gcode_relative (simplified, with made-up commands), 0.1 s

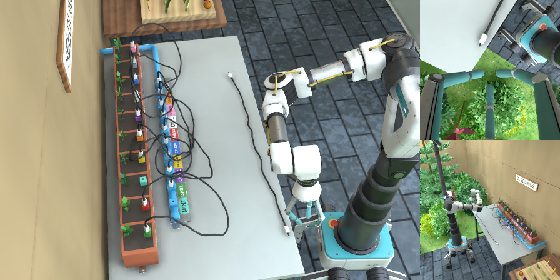R 328 221 919, -13 12 -98, -97 -20 11, 27, tips 0 -20 200, 17 10 200, -17 10 200. Base. Camera 643 979 2294, 0 -62 -78, -100 1 0

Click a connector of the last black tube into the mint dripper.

G91 G1 X6.2 Y-2.9 Z0.9 A-1.5 B-1.7 C-0.1 S26.9
